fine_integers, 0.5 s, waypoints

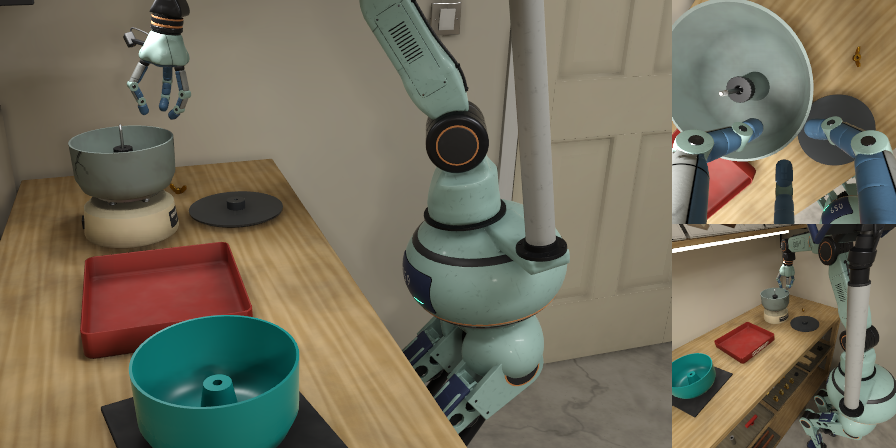R 508 -204 247, 17 -5 -98, -95 -27 -15, 45, tips 0 -31 147, 26 16 146, -26 15 146. Base. Camera 568 1246 585, -26 -89 -38, -96 28 0
50843,-20352,24736,-24415,18643,-2532,4534,0,-3085,14665,2632,1554,14635,-2641,1545,14639,0,0,0

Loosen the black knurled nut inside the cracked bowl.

58692,-18756,25132,-20529,22452,-2340,4584,0,-3067,14679,2660,1576,14644,-2688,1588,14646,15,-14,1
